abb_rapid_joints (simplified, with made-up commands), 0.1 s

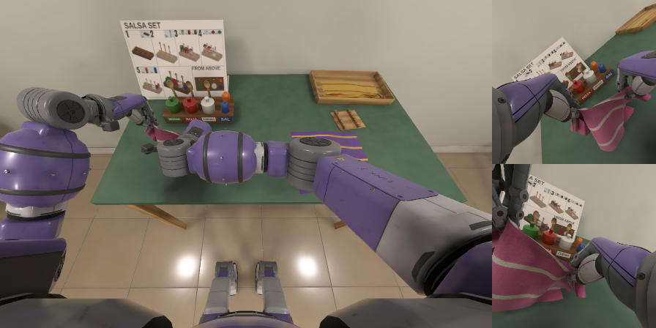R joints 70 -6 -90 84 -2 -93 109, 477 165 98, 35 14 -93, 91 -29 30, 0, tips 19 41 125, 28 50 126, 9 51 128, -13 47 122. L joints 25 39 6 116 46 -73 1, 483 294 169, 17 -8 -98, -95 24 -18, 0, tips 13 -41 125, 21 -52 126, 4 -50 125, -12 -47 121. Torso joints 495. Base. Head 0 60. Camera 116 0 552, 50 0 -87, 0 -100 0
T_ROB_R: MoveAbsJ [70.4,-5.5,-90.0,83.9,-2.5,-93.1,108.7], v10, fine, tool0;
T_ROB_R: g_MoveTo 0.0;
T_ROB_R: Set_thumb [18.7,41.1,125.3];
T_ROB_R: Set_index [28.0,50.5,125.5];
T_ROB_R: Set_middle [8.7,51.3,127.8];
T_ROB_R: Set_ring [-12.9,46.6,121.8];
T_ROB_L: MoveAbsJ [24.7,38.8,5.6,116.1,46.4,-73.4,0.5], v10, fine, tool0;
T_ROB_L: g_MoveTo 0.0;
T_ROB_L: Set_thumb [13.4,-41.0,124.7];
T_ROB_L: Set_index [21.1,-52.2,126.2];
T_ROB_L: Set_middle [3.6,-50.1,125.1];
T_ROB_L: Set_ring [-12.4,-46.6,121.2];
Set_torso [495.4];
Set_base [0.0,0.0,0.0];
Set_head [0.0,60.0];

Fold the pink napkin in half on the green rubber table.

T_ROB_R: MoveAbsJ [71.9,-2.4,-89.4,88.6,-0.6,-92.8,105.5], v200, fine, tool0;
T_ROB_R: g_MoveTo 0.2;
T_ROB_R: Set_thumb [18.3,72.5,110.6];
T_ROB_R: Set_index [19.1,36.0,118.7];
T_ROB_R: Set_middle [5.2,38.8,120.8];
T_ROB_R: Set_ring [-12.9,47.3,121.8];
T_ROB_L: MoveAbsJ [25.2,38.4,5.4,116.8,46.2,-73.8,1.5], v50, fine, tool0;
T_ROB_L: g_MoveTo 0.4;
T_ROB_L: Set_thumb [18.7,-71.5,110.3];
T_ROB_L: Set_index [18.8,-31.4,116.5];
T_ROB_L: Set_middle [4.7,-41.4,120.7];
T_ROB_L: Set_ring [-12.4,-46.5,121.1];
Set_base [0.0,-0.1,0.0];
